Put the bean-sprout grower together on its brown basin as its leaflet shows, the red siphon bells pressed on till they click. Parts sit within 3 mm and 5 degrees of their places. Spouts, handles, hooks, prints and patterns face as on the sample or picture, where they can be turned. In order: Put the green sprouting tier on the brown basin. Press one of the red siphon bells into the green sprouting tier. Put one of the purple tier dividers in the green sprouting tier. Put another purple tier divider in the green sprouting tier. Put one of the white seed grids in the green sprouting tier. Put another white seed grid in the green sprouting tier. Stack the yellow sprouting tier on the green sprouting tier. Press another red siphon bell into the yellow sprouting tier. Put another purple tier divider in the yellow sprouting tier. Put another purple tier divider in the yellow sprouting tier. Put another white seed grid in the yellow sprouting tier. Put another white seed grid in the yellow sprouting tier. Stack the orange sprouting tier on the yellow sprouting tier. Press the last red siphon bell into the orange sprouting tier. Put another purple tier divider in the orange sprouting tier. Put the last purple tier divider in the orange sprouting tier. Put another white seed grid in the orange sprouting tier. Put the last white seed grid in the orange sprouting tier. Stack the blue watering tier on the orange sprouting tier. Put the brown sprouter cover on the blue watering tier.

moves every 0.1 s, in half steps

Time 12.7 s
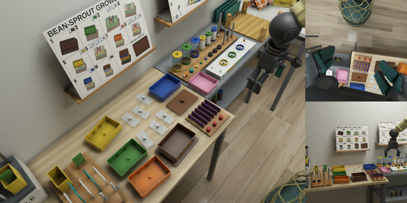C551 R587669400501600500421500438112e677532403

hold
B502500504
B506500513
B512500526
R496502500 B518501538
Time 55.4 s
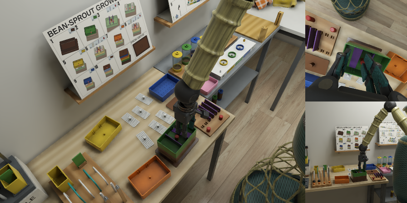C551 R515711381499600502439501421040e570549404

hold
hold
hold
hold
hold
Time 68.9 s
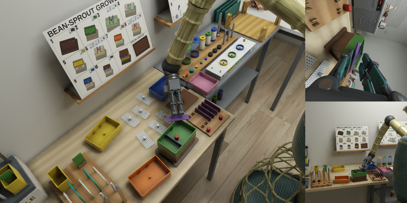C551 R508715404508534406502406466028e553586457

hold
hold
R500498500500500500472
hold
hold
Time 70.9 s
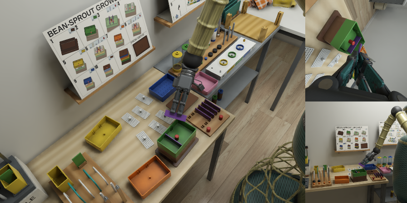C551 R507703398466555424490417445003e571561454

R499492486524520498500e522456456
R499494486526518496500
R502496484529518495500
R502496482529516495500
R502498484529514493500
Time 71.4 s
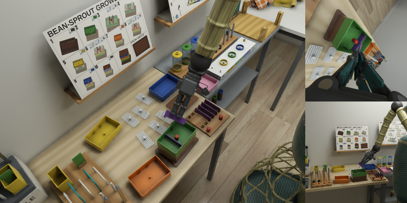C551 R507702394456572447477434429003e576549435

R501500486527512491500
R501502486527512491500
R502502484527512489500
R502502484525510486500
R501502486519508486500
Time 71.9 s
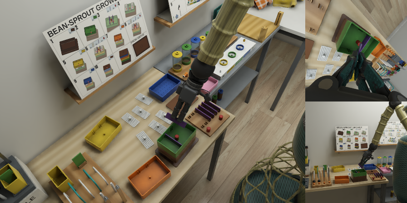C551 R508702390460587472463456418003e579542413

R501506492515508487500
R501506494513508487500e491528620
R499504490515510485500e483546641
R503504486516512479500
R501506486516514475500
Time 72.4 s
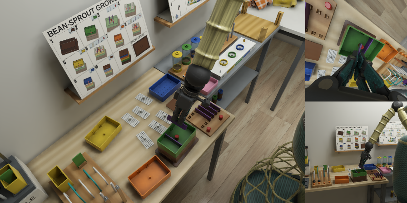C551 R508704387472595488450475417003e576550440

R504508482515514473500
R504510482511514473500
R503508484507512473500
R503506490504510476500
R503506492502508482500e477528512
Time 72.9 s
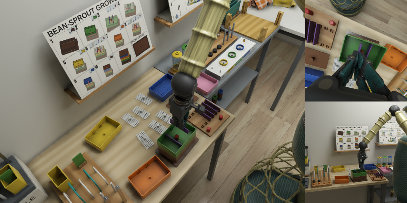C551 R509705383496600499437497422003e567560445

R503510492501506490500e483522506
R500514498e488512497
R500512500e494506497
hold
hold
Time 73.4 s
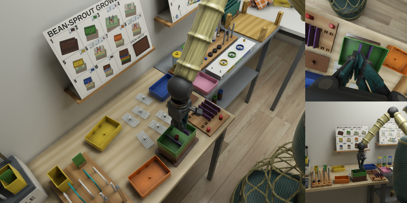C551 R509708382500600500435500424003e564564445

hold
hold
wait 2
R500496500495500493500
R500494502491498489500
R500500504493500491500
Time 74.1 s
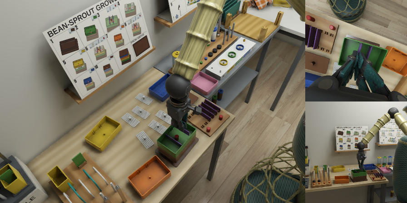C551 R509707383504600497436500424003e564567450

R500506500
R500510496500500500500
R500508498
R498508502
R498506504
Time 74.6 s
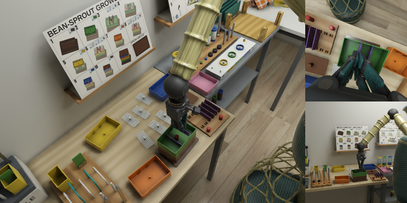C551 R509709383506600496435500424003e563569451

R498508500
R500510498504500504500
R502516496507500509500
R504518496507500509500e494484457
R502520496505500507500e491496473
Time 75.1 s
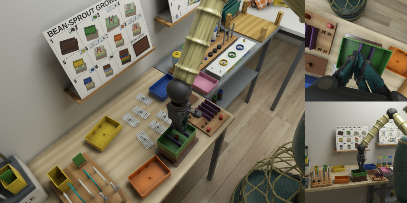C551 R510713382502600498435500424003e562567445

R502522498e489504485
R502520500e491508491
R502514500500500500510e494506495
R500506500500500500508e496504498
Re498500498
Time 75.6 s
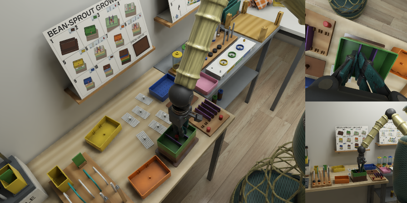C551 R510717382500600500435500424014e559568442

hold
hold
hold
R500486498
R500474500
R491466507
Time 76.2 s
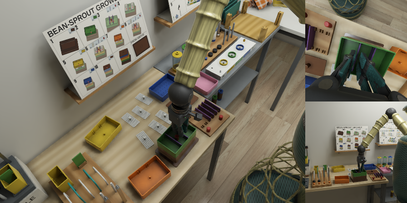C551 R510715382500600500435500424014e561566443

R478464518
R456474538e510514545
R439490554500498498512e499530552
R432514560e486542543
R432534556500498500500e477548532
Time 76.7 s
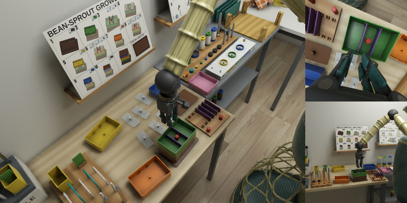C551 R497710393501600500436500423026e562571453

R443556547e468554519
R454570538502496502500e465556509
R467570529
R476558520
R487538509
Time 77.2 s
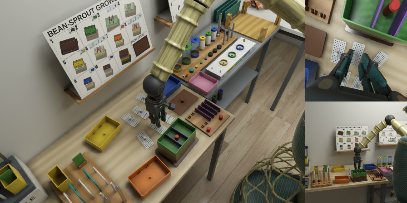C551 R486726403501600500438501422026e553585456

R498524502
R500510500
hold
hold
hold
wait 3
